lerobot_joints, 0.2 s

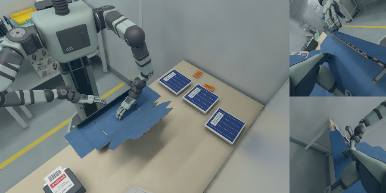R joints 78 44 39 134 -18 33 -122, 281 -37 831, 9 20 -98, 41 88 22, 81, tips 13 -31 89, 17 110 90, 4 110 91, -7 110 88. L joints 103 -3 -14 104 -51 8 -83, 396 112 798, 2 -1 -100, -19 98 -1, 81, tips 13 31 89, 18 -110 90, 3 -112 90, -11 -111 87. Torso joints 774. Base. Camera 991 -182 1710, -53 37 -76, 56 83 2
{"right_j1.pos": 78.2, "right_j2.pos": 43.8, "right_j3.pos": 39.3, "right_j4.pos": 133.7, "right_j5.pos": -18.3, "right_j6.pos": 33.0, "right_j7.pos": -121.8, "right_grip.pos": 100, "right_thumb_x.pos": 12.6, "right_thumb_y.pos": -31.1, "right_thumb_z.pos": 88.7, "right_index_x.pos": 17.5, "right_index_y.pos": 110.2, "right_index_z.pos": 89.9, "right_middle_x.pos": 3.8, "right_middle_y.pos": 110.4, "right_middle_z.pos": 90.8, "right_ring_x.pos": -7.4, "right_ring_y.pos": 110.3, "right_ring_z.pos": 87.6, "left_j1.pos": 102.9, "left_j2.pos": -3.4, "left_j3.pos": -13.6, "left_j4.pos": 104.3, "left_j5.pos": -51.4, "left_j6.pos": 8.0, "left_j7.pos": -82.5, "left_grip.pos": 100, "left_thumb_x.pos": 12.9, "left_thumb_y.pos": 31.4, "left_thumb_z.pos": 89.2, "left_index_x.pos": 17.6, "left_index_y.pos": -110.0, "left_index_z.pos": 89.8, "left_middle_x.pos": 2.7, "left_middle_y.pos": -112.1, "left_middle_z.pos": 90.2, "left_ring_x.pos": -10.8, "left_ring_y.pos": -110.9, "left_ring_z.pos": 87.5, "t1.pos": 774.2, "forward.pos": 0.0, "left.pos": 0.0, "turn_left.pos": 0.0}

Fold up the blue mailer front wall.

{"right_j1.pos": 83.2, "right_j2.pos": 40.5, "right_j3.pos": 40.0, "right_j4.pos": 131.4, "right_j5.pos": -10.8, "right_j6.pos": 33.4, "right_j7.pos": -111.4, "right_grip.pos": 100, "right_thumb_x.pos": 12.7, "right_thumb_y.pos": -31.2, "right_thumb_z.pos": 88.6, "right_index_x.pos": 17.7, "right_index_y.pos": 110.3, "right_index_z.pos": 90.0, "right_middle_x.pos": 3.7, "right_middle_y.pos": 110.3, "right_middle_z.pos": 90.8, "right_ring_x.pos": -11.6, "right_ring_y.pos": 115.4, "right_ring_z.pos": 84.3, "left_j1.pos": 102.2, "left_j2.pos": -4.3, "left_j3.pos": -13.5, "left_j4.pos": 103.5, "left_j5.pos": -49.8, "left_j6.pos": 7.9, "left_j7.pos": -81.4, "left_grip.pos": 100, "left_thumb_x.pos": 12.7, "left_thumb_y.pos": 30.5, "left_thumb_z.pos": 89.5, "left_index_x.pos": 17.7, "left_index_y.pos": -109.7, "left_index_z.pos": 90.2, "left_middle_x.pos": 2.9, "left_middle_y.pos": -104.9, "left_middle_z.pos": 95.8, "left_ring_x.pos": -10.7, "left_ring_y.pos": -110.9, "left_ring_z.pos": 87.4, "t1.pos": 773.3, "forward.pos": 0.0, "left.pos": 0.0, "turn_left.pos": 0.0}
